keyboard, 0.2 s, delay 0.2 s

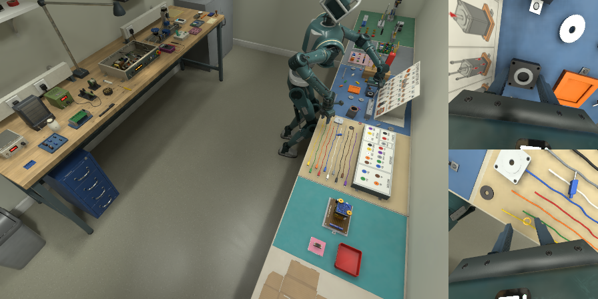R 659 1166 1213, 19 98 7, 31 1 -95, 46. L 1103 1202 1537, 1 100 0, -91 1 42, 57. Base. Camera 2003, -2 77 64, 100 3 0

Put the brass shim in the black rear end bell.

L> a3 r24 w1 x10
